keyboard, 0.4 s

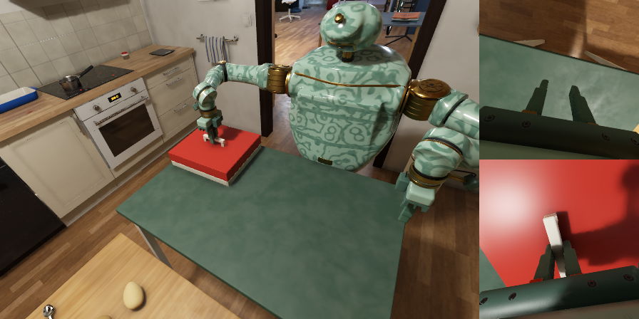R -169 584 847, 0 100 -1, 52 1 85, 16. L 385 548 390, 0 100 1, -53 0 -85, 37. Base. Camera 681, -6 64 77, 100 10 0

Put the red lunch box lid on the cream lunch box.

R> f1 j1 x16
